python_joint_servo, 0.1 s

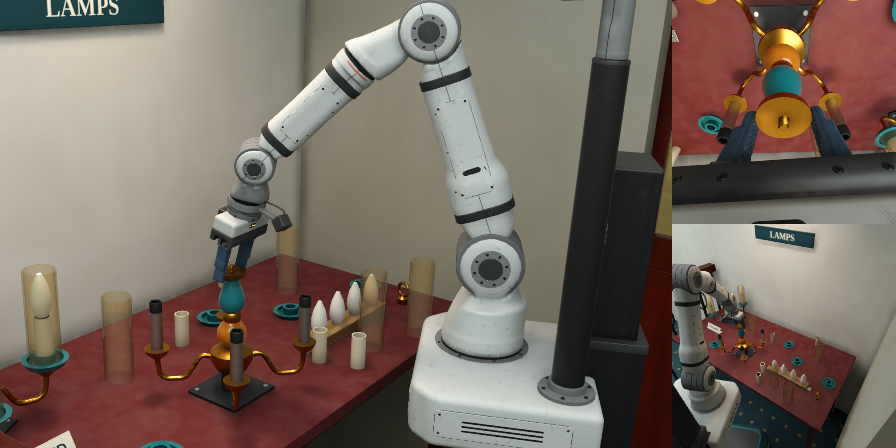R joints -2 14 122 -11 31 31, 530 -5 252, 24 -9 -97, 34 94 0, 53. Torso joints 517. Camera 92 1384 809, 16 -94 -30, -98 -18 4
arm.servo_j([-0.036, 0.238, 2.130, -0.196, 0.541, 0.543])
arm.gripper.move(0.053)
torso.move(0.517)

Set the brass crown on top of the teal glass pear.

arm.servo_j([-0.036, 0.240, 2.131, -0.196, 0.539, 0.543])
arm.gripper.move(0.048)
